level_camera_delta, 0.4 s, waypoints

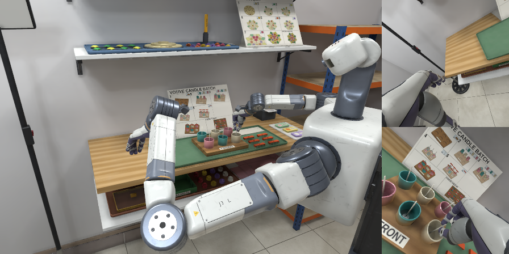R 265 570 1328, -4 100 6, -48 -7 88, 0, tips 15 37 125, 16 57 126, 6 44 71, -10 40 64, -21 39 57. L -138 439 780, 0 100 0, 73 0 -68, 96, tips 15 12 123, 21 -106 124, 4 -106 125, -12 -107 122, -28 -104 102. Base. Camera 675, 1 39 92, 100 -2 0

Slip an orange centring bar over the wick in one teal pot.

R500499500499501499511t500491500i498508500m500500504r500500502l500500502 L500500500 B500501500
